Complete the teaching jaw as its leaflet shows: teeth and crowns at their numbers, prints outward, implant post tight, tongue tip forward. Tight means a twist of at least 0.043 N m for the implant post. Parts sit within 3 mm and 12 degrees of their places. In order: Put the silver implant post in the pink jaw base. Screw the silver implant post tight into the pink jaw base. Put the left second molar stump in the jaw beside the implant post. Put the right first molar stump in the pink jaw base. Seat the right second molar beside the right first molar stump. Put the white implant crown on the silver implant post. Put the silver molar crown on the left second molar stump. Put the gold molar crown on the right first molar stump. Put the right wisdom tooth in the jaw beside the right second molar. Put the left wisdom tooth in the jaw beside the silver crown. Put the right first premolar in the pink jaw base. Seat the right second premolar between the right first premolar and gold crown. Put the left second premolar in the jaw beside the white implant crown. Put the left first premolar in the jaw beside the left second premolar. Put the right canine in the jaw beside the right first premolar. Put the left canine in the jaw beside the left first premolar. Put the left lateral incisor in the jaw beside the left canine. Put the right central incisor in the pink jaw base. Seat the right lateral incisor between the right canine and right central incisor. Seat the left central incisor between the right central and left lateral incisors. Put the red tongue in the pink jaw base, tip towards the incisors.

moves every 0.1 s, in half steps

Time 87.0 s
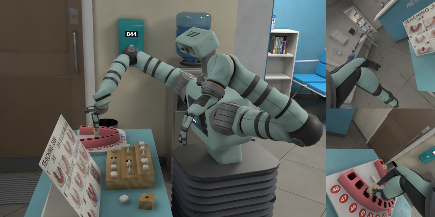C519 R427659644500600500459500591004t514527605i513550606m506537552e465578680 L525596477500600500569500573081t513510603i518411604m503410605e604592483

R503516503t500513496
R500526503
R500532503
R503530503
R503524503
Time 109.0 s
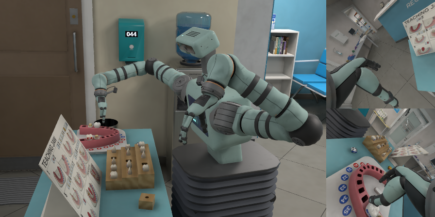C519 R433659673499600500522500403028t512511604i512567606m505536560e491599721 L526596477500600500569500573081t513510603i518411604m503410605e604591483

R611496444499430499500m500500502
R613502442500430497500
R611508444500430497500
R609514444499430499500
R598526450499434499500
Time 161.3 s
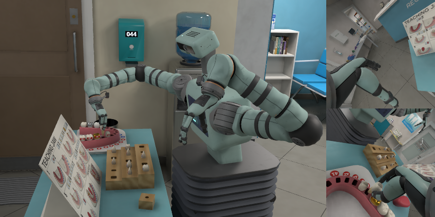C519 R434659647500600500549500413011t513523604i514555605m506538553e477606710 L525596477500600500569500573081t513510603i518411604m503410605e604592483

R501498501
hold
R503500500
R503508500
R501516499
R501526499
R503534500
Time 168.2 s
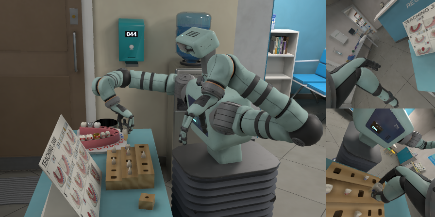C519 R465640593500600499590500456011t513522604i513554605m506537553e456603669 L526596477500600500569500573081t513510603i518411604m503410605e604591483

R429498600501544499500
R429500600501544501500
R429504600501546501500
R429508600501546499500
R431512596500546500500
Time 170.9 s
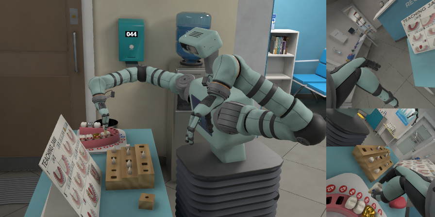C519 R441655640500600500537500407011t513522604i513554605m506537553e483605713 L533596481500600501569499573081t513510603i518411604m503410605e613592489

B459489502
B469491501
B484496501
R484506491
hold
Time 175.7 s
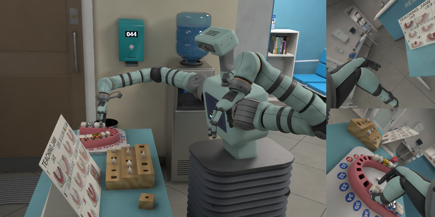C519 R429665679500600500482500402019t513517604i512561605m506537554e498609724 L546596489500600500568500573081t513510603i518411604m503410605e625591496

R529442456500456500500m500499506
R541456430500436500500m499500505
R554476409500422500500
R561488399499418499500
R562492397500418497500
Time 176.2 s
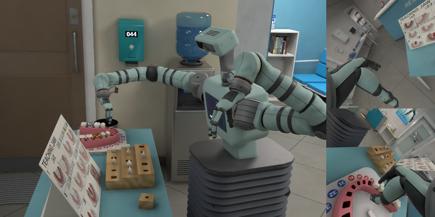C519 R440656659499600500542500409021t512516604i513563605m505536562e491607715 L546596489500600500568500573081t513510603i518411604m503410605e625591495

R562494397501420499500
R563496396500422500500
R563500399499422499500
R561502402499422499500
R557506409500426500500
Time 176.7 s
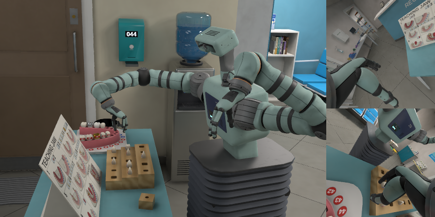C519 R457656631500600500593500464021t512516604i513563605m505536562e479607693 L547596489500600500568500573081t513510603i518411604m503410605e625591496

R551510419500432500500
R538514440500442500500
R527518460500456500500
R517518478500474500500
R507514493500488500500
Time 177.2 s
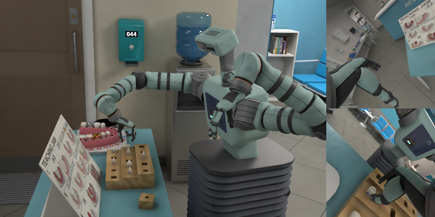C519 R466661615500600501599500511021t512516604i513563605m505536562e475606673 L547596489500600500568500573081t513510603i518411604m503410605e625591496

R503508500
hold
hold
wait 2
R502498504
hold
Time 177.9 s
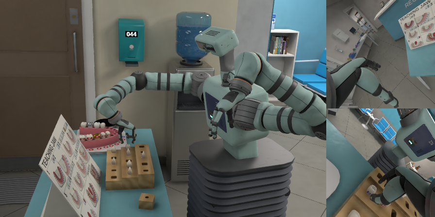C519 R467663615500600501599500513021t512516604i513563605m505536562e475607673 L547596489500600500568500573081t513510603i518411604m503410605e625591496

R502498504
hold
R502496504
hold
R501500501t500502500i500497500
R501516501t500505500i500494500
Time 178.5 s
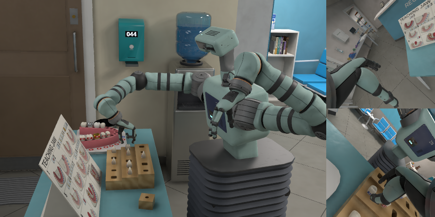C519 R467663615500600501599500513020t512517604i513562605m505536562e475607673 L547596489500600500568500573081t513510603i518411604m503410605e625591496

R502530504497500500500
R502526504t500504500i500494500
R503516503t500504500i500494500
R501508501i500494500
Rt500504500i500494500
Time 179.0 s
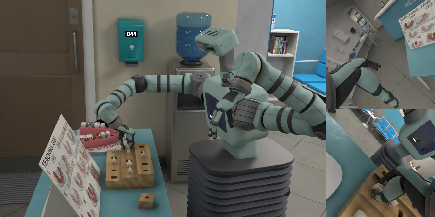C519 R467669615500600499599500513011t513522604i513555606m505536562e475611673 L547596489500600500568500573081t513510603i518411604m503410605e625591496

Rt500502500i500495499
Rt501507498i502491497m500500498
Rt501512497i502486495m500500497
Rt501513496
Rt501514496i502485495m500500497
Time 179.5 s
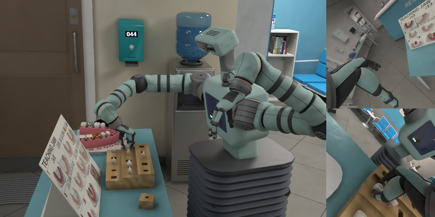C519 R467669615500600499599500513009t513523604i513553605m505537559e475611673 L547596489500600500568500573081t513510603i518411604m503410605e625591496

hold
Rm500500497
hold
R501494501
R501478501m500500498
R500456503
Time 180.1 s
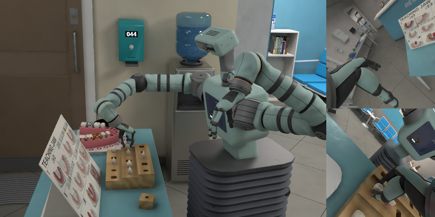C519 R467666615500600499599500513009t513523604i513553605m505537555e475610673 L547596489500600500568500573081t513510603i518411604m503410605e625591496

R500426506500504500500
R498402514500514500500m500501498
R485400538500540500500
R470414564501564499500
R460440587500580497500
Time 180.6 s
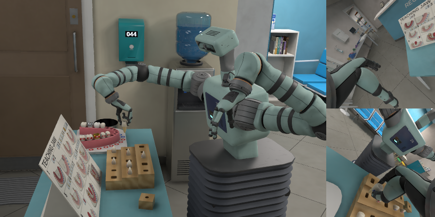C519 R461643625499600500597501477010t513523604i513553605m505538553e477600685 L547596489500600500568500573081t513510603i518411604m503410605e625591496

R453464600499586499500
R449480605500588500500
R448490606501588499500
R448498606501588499500
R449504605500588500500
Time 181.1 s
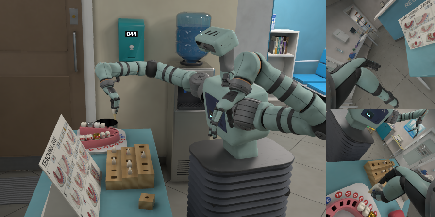C519 R447640654500600500546500411010t513523604i513553605m505538553e490600714 L547596489500600500568500573081t513510603i518411604m503410605e625591496

R449512602500588500500
R453522598500586500500
R460540585500578500500
R468554566501566501500
R481560539501544501500e521504519
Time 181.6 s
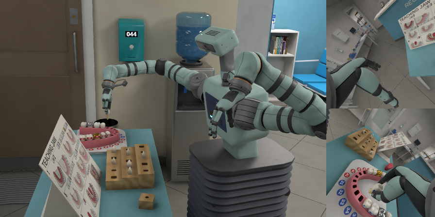C519 R435650677501600500476500403010t513523604i513553605m505538553e504601728 L547595489500600500568500573081t513510603i518411604m503410605e625591496

R493556517500524503500e509506508
R499540504500510503500
R503524500
R503510500500500500500
hold
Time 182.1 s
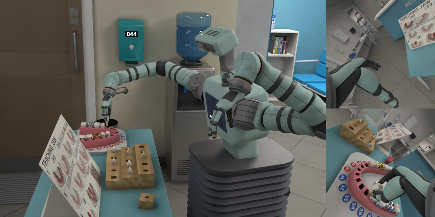C519 R434659678500600500469500405010t513523604i513553605m505538553e505602729 L547596489500600500568500573081t513510603i518411604m503410605e625591495

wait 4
R503496497
hold
hold
hold
R503508500
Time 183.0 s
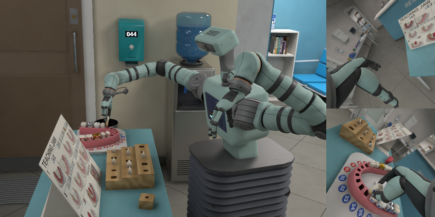C519 R434659677500600500469500405010t513523604i513553605m505538553e505602729 L547596489500600500568500573081t513510603i518411604m503410605e625591496

R503518500
R501528501
R501532501
R503530500
R503524500
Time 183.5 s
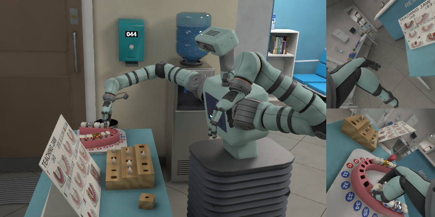C519 R434667677500600500469500405010t513523604i513553605m505538553e504605729 L546596489500600500568500573081t513510603i518411604m503410605e625591495

R501512499
hold
R503498500
hold
Rt500510498i502489497
